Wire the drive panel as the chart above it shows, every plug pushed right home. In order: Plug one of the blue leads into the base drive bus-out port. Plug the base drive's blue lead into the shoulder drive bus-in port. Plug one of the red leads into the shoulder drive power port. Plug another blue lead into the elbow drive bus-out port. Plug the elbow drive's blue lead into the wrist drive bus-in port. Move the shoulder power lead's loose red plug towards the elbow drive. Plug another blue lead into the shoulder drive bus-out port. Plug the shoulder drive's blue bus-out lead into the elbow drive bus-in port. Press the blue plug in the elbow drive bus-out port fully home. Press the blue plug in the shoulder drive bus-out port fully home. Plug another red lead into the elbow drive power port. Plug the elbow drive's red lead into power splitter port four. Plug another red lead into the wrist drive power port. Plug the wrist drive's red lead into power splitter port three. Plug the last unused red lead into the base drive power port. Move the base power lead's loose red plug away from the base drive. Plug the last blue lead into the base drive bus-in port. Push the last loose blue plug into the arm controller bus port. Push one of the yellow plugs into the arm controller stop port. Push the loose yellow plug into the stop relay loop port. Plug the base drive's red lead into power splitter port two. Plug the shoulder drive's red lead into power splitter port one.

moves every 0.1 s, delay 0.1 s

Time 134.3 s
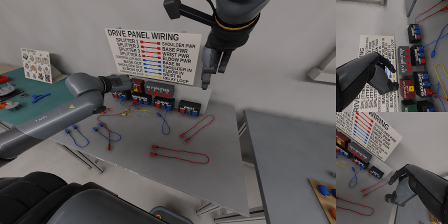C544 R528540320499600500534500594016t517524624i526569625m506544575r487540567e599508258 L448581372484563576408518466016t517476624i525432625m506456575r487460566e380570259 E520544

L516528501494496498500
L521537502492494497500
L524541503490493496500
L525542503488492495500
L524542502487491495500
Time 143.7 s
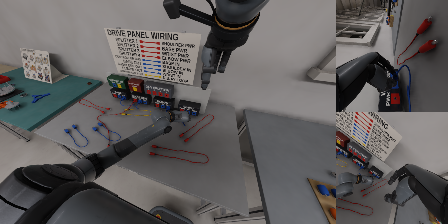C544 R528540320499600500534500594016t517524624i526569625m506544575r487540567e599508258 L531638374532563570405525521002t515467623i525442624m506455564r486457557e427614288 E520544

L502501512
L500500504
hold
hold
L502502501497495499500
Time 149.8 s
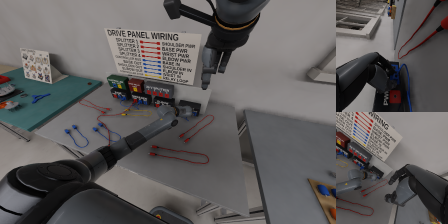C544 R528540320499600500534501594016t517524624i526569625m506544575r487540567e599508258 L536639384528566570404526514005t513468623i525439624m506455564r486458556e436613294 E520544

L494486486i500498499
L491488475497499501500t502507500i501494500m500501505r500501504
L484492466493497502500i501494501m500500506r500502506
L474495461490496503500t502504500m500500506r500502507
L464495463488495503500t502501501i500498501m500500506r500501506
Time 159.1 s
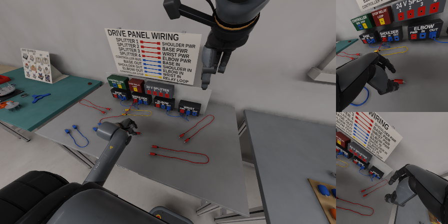C544 R528540320499600500534500594016t517524624i526569625m506544575r487540567e599508258 L451642351533593513529503404016t516476624i525431625m506456575r487460567e421621236 E520544

L500485500
hold
hold
hold
hold
L488492503500503507500
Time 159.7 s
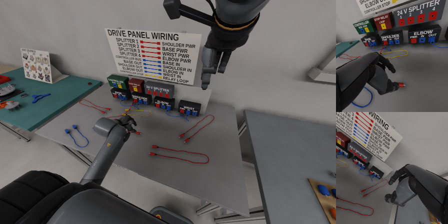C544 R528540320499600500534500594016t517524624i526569625m506544575r487540567e599508258 L451637351533593513529503404016t516476624i525431625m506456575r487460567e420621238 E520544

L474485507500507515500
L463486511501511522500
L457493513501513527500
L455497513502514531500
L456499512504515532500
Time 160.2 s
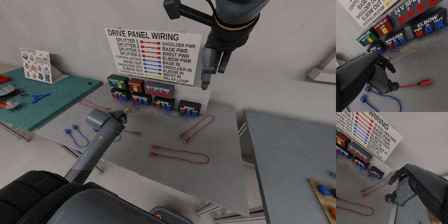C544 R528540320499600500534500594016t517524624i526569625m506544575r487540567e599508258 L433632356500599511509511401016t517476624i525431625m506456575r487460567e409615244 E520544

L457499512506515532500
L457500511507515531500
L456501511509514530500
L454502511510514529500
L455504510509512525500e491487486
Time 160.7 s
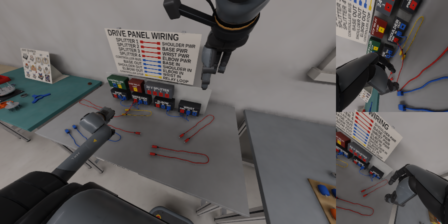C544 R528540320499600500534501594016t517524624i526569625m506544575r487540567e599508258 L407631363451582530473518406017t517476624i525431625m506456575r487460567e396603242 E520544

L459506509508510520500
L468509507505507513500
L479512505503503506500
L490508502502501502500
hold
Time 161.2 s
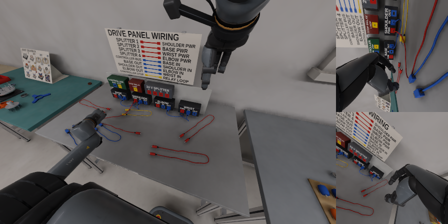C544 R528540320499600500534500594016t517524624i526569625m506544575r487540567e599508258 L389635368437563545455518412017t517476624i525431625m506456575r487460567e394601238 E520544

L500500500
hold
L500501500t500498500i500501500
L500509498500499500500t501494499i500505499m500500499r500500499
L499518497t500498500i500502500m500500499r500500501
L498522496500499500500m500501500r500500501
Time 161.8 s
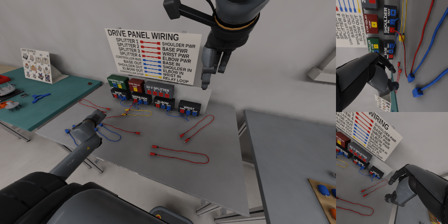C544 R528540320499600500534500594016t517524624i526569625m506544575r487540567e599508258 L389637367437563545455518412014t517474623i525433625m506456575r487460566e396602237 E520544

L499521497500499500500m500500501
L499517499
L499512499r500500499
L498507498
L498502497
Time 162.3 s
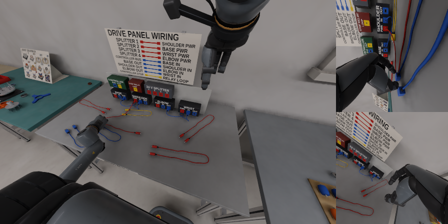C544 R528540320499600500534500594016t517524624i526569625m506544575r487540567e599508258 L388647366436563544457518412013t517474624i525434625m506456575r487460567e402608236 E520544

L498502497502500497500
L498504497504500495500
L499505498
L499505499501500499500
R499500501 Lt503503501
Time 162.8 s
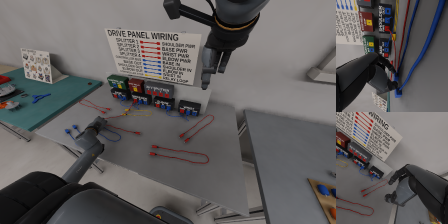C544 R528540320499600500534500594016t517524624i526569625m506544575r487540567e599508258 L388648365439564547457523413011t514472623i525434625m506456575r487460566e404610235 E520544

L498504500t504499501i500503500
Lt503496501i499505500
Lt503495500i500506500
Lt502495500i499506500
Lt502500500i500502499
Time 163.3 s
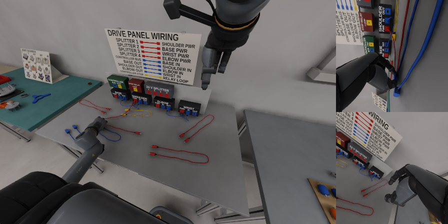C544 R528540320499600500534500594016t517524624i526569625m506544575r487540567e599508258 L388648365439564547457523413004t515467623i525438625m506456575r487460566e405610235 E520544

Lt502495499i499507498m500500499
Lt503489497i499512496m500500497r500500497
Lt503487496i499515495
Lt503487496m500500497r500500497
Lm500500497r500500497
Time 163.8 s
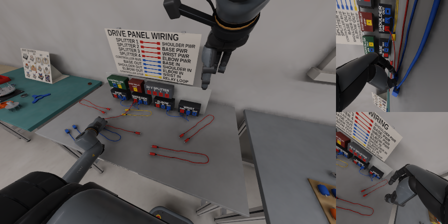C544 R528540320499600500534500594016t517524624i526569625m506544575r487540567e599508258 L388648365439564547457524413001t515465623i525439625m506456573r487460564e405611234 E520544

Lm500500497r500500497
Lm500500497r500500497
hold
L499501500t504485495i499517493m500500497r500499497
L499499500t504480493i498522491m500500497
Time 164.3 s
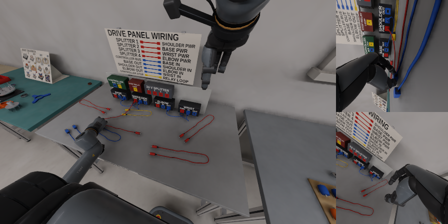C544 R528540320499600500534500594016t517524624i526569625m506544575r487540567e599508258 L388648365439564547457524413001t515465623i525439625m506456568r487460560e405611234 E520544

L499494500t504479492i498522490m500500497
L501483500500500500500t504485495i499516494m500500497r500499499
L506473502500501500500t505491498i499510497m500499498r500499499
L520469506500507500500r500499499
L533472510500515500500r500499499
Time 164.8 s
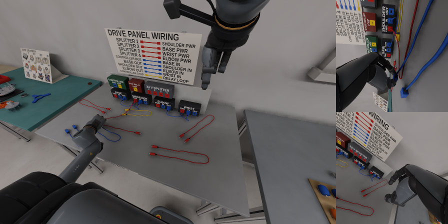C544 R528540320499600500534501594016t517524624i526569625m506544575r487540567e599508258 L389642366439564547457524413000t513465623i525441625m506456564r487458557e401607234 E520544

L542483513500523499500
L547494515500528499500t504488497i499511496
L549500516500532499500t504486496i499513495
L549502516500535499500t504484495i499515494
L549503516500537499500t504482494i498517493
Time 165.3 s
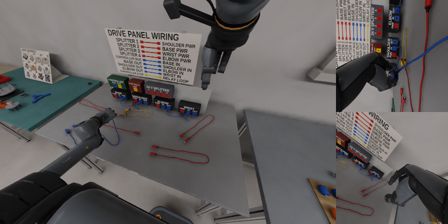C544 R528540320499600500534500594016t517524624i526569625m506544575r487540567e599508258 L411634373464564568425524438002t514466623i525441625m506455564r486457556e388592242 E520544

L548503517500537498500t505480493i498519492
L547503519500535498500t506478492i498521491
L544502522499534499500e509484562
L537503529499530499500e520501562
L531504535499526499500t508479492e531517559
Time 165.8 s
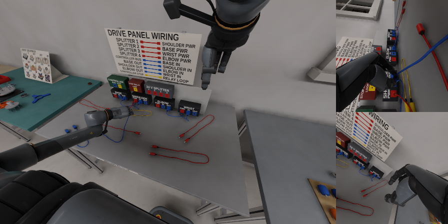C544 R528540320499600500534500594016t517524624i526569625m506544575r487540567e599508258 L438635384514564576403526496000t511465623i524442625m506455564r486457556e384577270 E520544

L526506538499518499500e537521553
L520506537499510500500
L514505531
L510503523500501501500
L505502513t508482494i498519492
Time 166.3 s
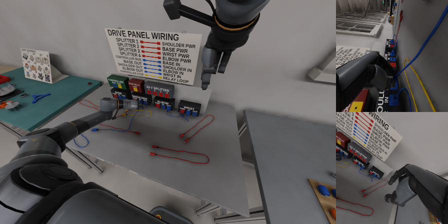C544 R528540320499600500534500594016t517524624i526569625m506544575r487540567e599508258 L451638402535564568406527523000t511464623i525442625m506455564r486457556e401585295 E520544

L501500504500500500500t508484495i499517493
Lt507490497i499510496m500500499
Lt507491498
Li499510496
Lt505490497
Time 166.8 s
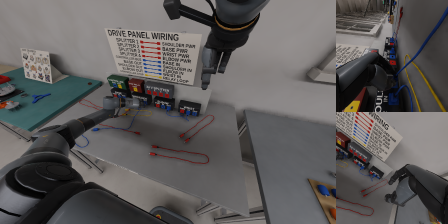C544 R528540320499600500534500594016t517524624i526569625m506544575r487540567e599508258 L453639405535564568407526524002t513466623i525441625m506455563r486457556e405586299 E520544

hold
hold
L501499502500495500500
L502498504501490499500
L502498503501492499500
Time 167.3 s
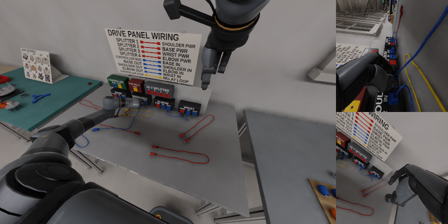C544 R528540320499600500534501594016t517524624i526569625m506544575r487540567e599508258 L453639406533564569406526521002t515466623i525441625m506455563r486457556e404586298 E520544

L501498501t502489497i499509497
hold
hold
hold
hold
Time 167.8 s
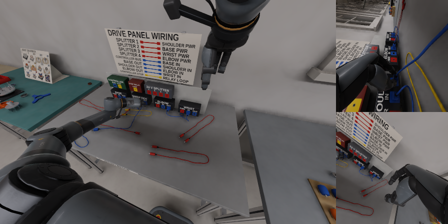C544 R528540320499600500534501594016t517524624i526569625m506544575r487540567e599508258 L453638407529564572405527514002t513466623i525441625m506455563r486457556e403586296 E520544

L501500499
hold
L501500500
hold
hold
L500500501498500499500
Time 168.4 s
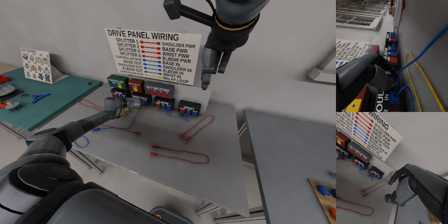C544 R528540320499600500534501594016t517524624i526569625m506544575r487540567e599508258 L453638407529564572405527515002t513466623i525441625m506455563r486457556e403587296 E520544

L500500502498500498500
L501500505
L503501507499500500500
hold
L501499502
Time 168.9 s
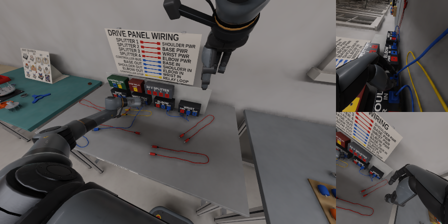C544 R528540320499600500534500594016t517524624i526569625m506544575r487540567e599508258 L454639409530565570405529514002t513466623i525441625m506455563r486457556e405587299 E520544

Lt503487496i499511496m500500501
Lt503488496i499510496
L500500502t504483494i499515494r500500501
L501500504t506474489i498524488m500500501
L502501506t508463482i497534480
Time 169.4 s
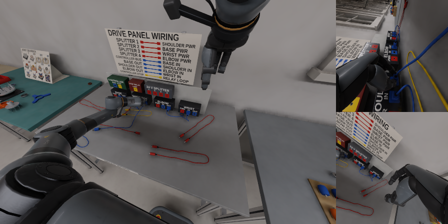C544 R528540320499600500534500594016t517524624i526569625m506544575r487540567e599508258 L454638409530565570405529514001t513465623i525441625m506455564r486457557e406587299 E520544

L503501509t509460478i497538476
L505502513t510459477i497538475
L505502514m500500499
L505501514i497538474r500500499
R503502505 L506502514
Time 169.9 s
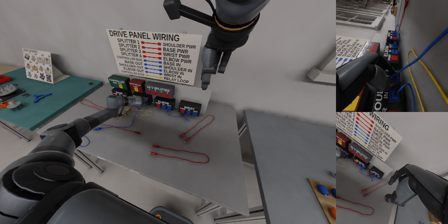C543 R528539320499600500534500594016t517524624i526569625m506544575r487540567e600509260 L455639412531565569405529514000t510464622i524443623m506455564r486457557e409587303 E520544

hold
Lt510475485i497531479
R498501503 L491501506t508484490i499519487
R492499502 L487501506501498500500
R493500503 Li499519486
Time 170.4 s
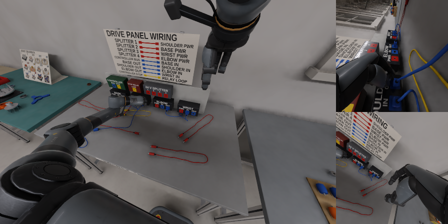C544 R528540320499600500534500594016t517524624i526569625m506544575r487540567e599509259 L457639413531565570406529515000t513443614i523459617m506454563r486457556e410588304 E520544

L489502507i499521485
L489502507i498522484
hold
Lt506491496i499516488m500500498r500499498
L489502507t504497500i499510492
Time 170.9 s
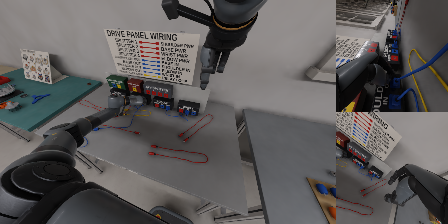C544 R528540320499600500534500594016t517524624i526569625m506544575r487540567e598508259 L457639413531565570406530514000t514442614i523457618m506454564r486457556e409588304 E520544

R498500502 Lt503504504i500504496m500500498r500499498
L490502507t502510506i500498499m500500498r500499498
L491501507t502516508i501492503m500500498
R498501502 L493501506t501520508i501490504m500502499r500500501
L495501506t501518506m500503501r500501503
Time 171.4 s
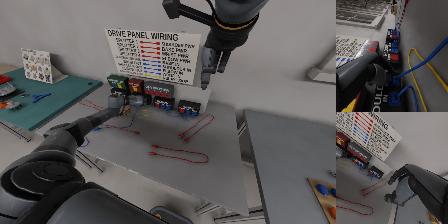C544 R528540320499600500534500594016t517524624i526569625m506544575r487540567e599508259 L457639413531565570406530514000t513445618i524451619m506452563r486457554e410588304 E520544

Lt501512504i500499501m500503504r500501505
L495501504t502511504i500500501m500500502r500501505
L497501500t501518505i501493503m500501505r500501505
R499500502 L496499493t500526506i502483504m500502508r500501505
L493495482t500529507i502479505m500502509r500501506
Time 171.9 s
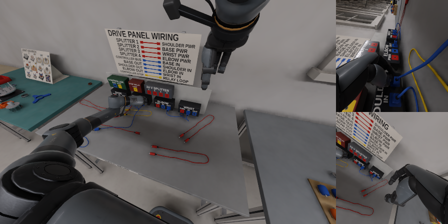C544 R528540320499600500534500594016t517524624i526569625m506544575r487540567e599508258 L457638412530565570405529514000t513448617i524451620m506455566r487458561e409588303 E520544

L490493472t502524505m500501507r500501505
L489493468t505517502
L490492471500501500500t505508501
L493493477t503501500
L496496485t500498500
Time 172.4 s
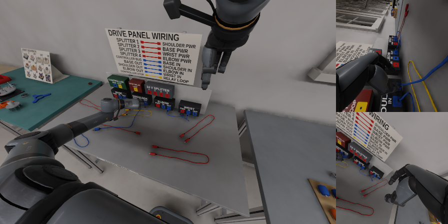C544 R528540320499600500534500594016t517524624i526569625m506544575r487540567e599508258 L452635398530565570405529513019t517479624i526431625m506457575r487460567e397584291 E520544

L498498493
hold
Lt500499500
hold
L500502506502502500500t500498500i500501500
L501506517505505501500t501492498i500507498m500500498r500500499
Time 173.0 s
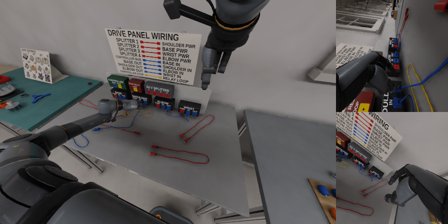C544 R528540320499600500534501594016t517524624i526569625m506544575r487540567e599508258 L451634395530565570405529514017t517476624i526431625m506457575r487460567e393582287 E520544

L502511526508508501500t500498500i500501500m500499500r500501500
L502513529509509501500t500492498i499506498m500500499r500500499
L503513524508509501500t499502501i500498501m500500501r500500501
L503511517506506501500
L503508509503503501500t500504501
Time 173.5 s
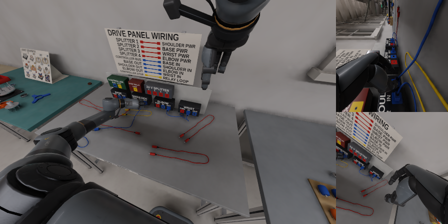C544 R528540320499600500534500594016t517524624i526569625m506544575r487540567e599508258 L453639407540556573408525531008t517470623i525436624m506456574r487460566e408589299 E520544

L501503504501501501500
hold
Lt500503500
L498501500t500495500i500505500
L498501500
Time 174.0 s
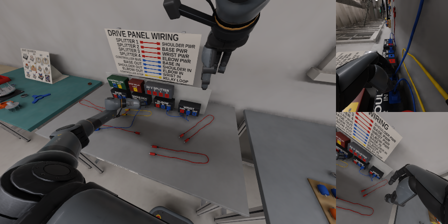C544 R528540320499600500534500594016t517524624i526569625m506544575r487540567e599508258 L454640410541554574409523534011t517472623i525433625m506456575r487460567e413590304 E520544

Li500505500
Lt500496500i499505500
L501500500t500501500i499505500
Lt501494498i500506498m500500499r500500499
Lt502487496i499513495m500500497r500500497
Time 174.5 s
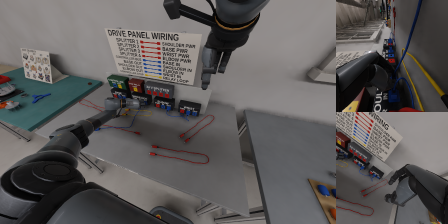C544 R528540320499600500534500594016t517524624i526569625m506544575r487540567e599508258 L453641410541554574409523534004t516468624i525439626m506456575r487460567e413590303 E520544

Lt502480493i498518492
Lm500500497r500500497
Lt503481493m500500497r500500497
Li499518492m500500497r500500497
Lm500500497r500500497
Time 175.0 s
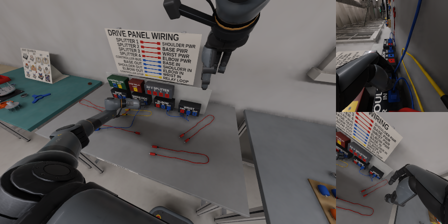C544 R528540320499600500534501594016t517524624i526569625m506544575r487540567e599508258 L453641410541554573409523534001t516466623i525441625m506456571r487460563e413590303 E520544

hold
L501499500500498500500t504480493i498520491m500500497r500500497
L503498500498494501500t504479493m500500497
L504497499496491502500m500500497r500499498
L505496499496490502500m500499498
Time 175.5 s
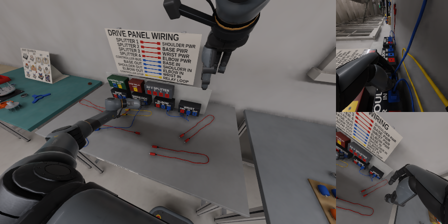C544 R528540320499600500534501594016t517524624i526569625m506544575r487540567e599508258 L454641410536556574407523528001t515466623i525441624m506456566r487460558e411590302 E520544

L505497500497492501500
L503498501498496500500t505478492m500499499r500499499
hold
hold
hold
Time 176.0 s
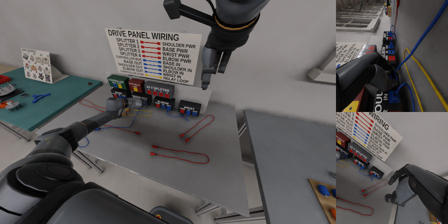C544 R528540320499600500534500594016t517524624i526569625m506544575r487540567e599508258 L455640410528560575404523518002t516466623i525441624m506455564r487458557e406589298 E520544

L502500503t505474489i498524488r500499500
L504501506t507461480i497535478
L505501509t508459477i497538475
L506501512t509459477i497538475
L507501513
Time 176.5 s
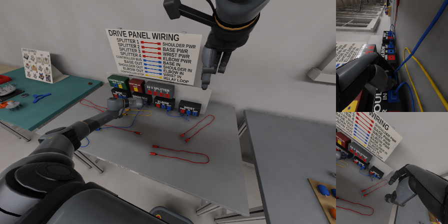C544 R528539320499600500534500594016t517524624i526569625m506544575r487540567e600508259 L455641412528560575404523518000t515465623i525442624m506455564r486457557e408589300 E520544

L507500514t508459477
R503502505 L507500514
L507501512
hold
hold
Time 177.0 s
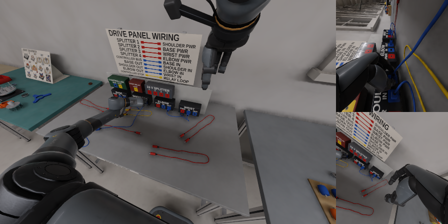C544 R528540320499600500534500594016t517524624i526569625m506544575r487540567e600509259 L456641414528560575404523517000t511464622i524442624m506455564r486457557e411590302 E520544

hold
L505500508t512458475i497540472
Lt512457474i497541471
hold
hold
hold
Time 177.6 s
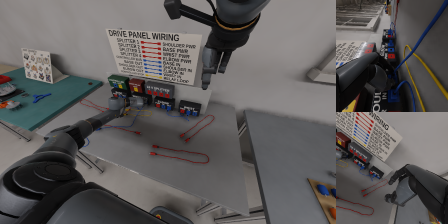C544 R528539320499600500534500594016t517524624i526569625m506544575r487540567e600509259 L456641414528560575404523517000t511463622i525442624m506455564r486457557e411590303 E520544

L502500503t506476490i498523488
L500500499t500501500i500501500
L499500498i500499500
L500499498t501501500i500498500
R499500499 L498497496t501500500i500498500
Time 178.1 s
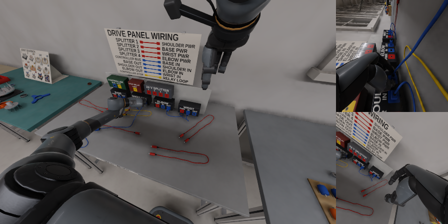C544 R528540320499600500534501594016t517524624i526569625m506544575r487540567e599508258 L455641412528560575404523517003t510466622i525441624m506455564r486457557e409589300 E520544

R498500500 L497494493t501501499i500497500
L495489489t503505500i500495500m500501504r500501504
L494486485500499500500t505506501m500501505r500501505
L491487477498492501500t504508501i500493500m500500506r500501505
L488490467495484502500t503505501i500496501m500500506r500501505
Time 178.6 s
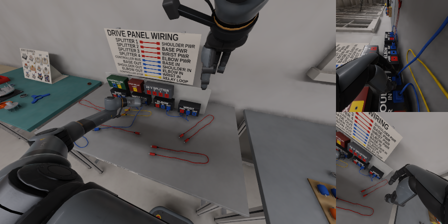C544 R528540320499600500534501594016t517524624i526569625m506544575r487540567e599508258 L453636408528560575404523517010t513471622i525436624m506456567r487458560e402587296 E520544

L482490460492477501500m500500505r500501504
L477489459491472500500m500500504r500501503
R501500499 L473489465490469499500m500500502
R502500499 L471490472489468499500t501500500r500500501
L468492478489467497500r500500501
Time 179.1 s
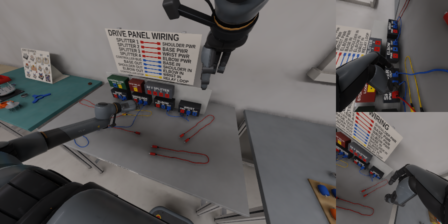C544 R528540320499600500534501594016t517524624i526569625m506544575r487540567e599508259 L441631389494571570407521471017t516476623i525432625m506456574r487460566e384573275 E520544

L465493482490467496500
L463493484490466495500
L462493485491466494500
L462493485492466493500
L460493485493466492500
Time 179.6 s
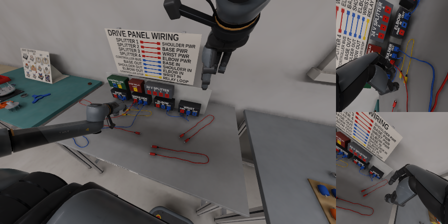C544 R528540320499600500534501594016t517524624i526569625m506544575r487540567e599508258 L420628377465584542443517419017t517476623i525432625m506456575r487460567e380556268 E520544

L458492485494466491500
L455492484495466490500e496502483
L452491482496466490500
L450491481498468490500
R500500500 L452493482499472492500e498525475
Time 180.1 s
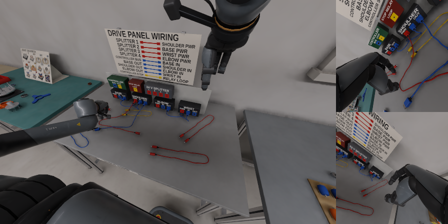C544 R528540320499600500534501594016t517524624i526569625m506544575r487540567e599509258 L398624367465593510504512401017t517476623i525432625m506456575r487460567e378555259 E520544

L456496483500477494500e500525480
L467503488500486496500
L477509491
L488507496500499500500
hold
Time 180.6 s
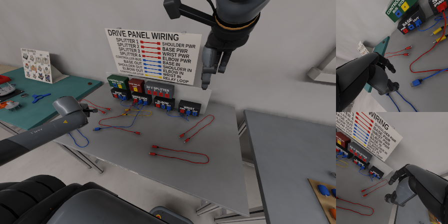C544 R528540320499600500534500594016t517524624i526569625m506544575r487540567e599508258 L379624358474597499537509408017t517476623i525432625m506456575r487460567e378564249 E520544

hold
hold
L504511500501499500500t500499500i500501500
L508524501502499500500
L511533501503499501500
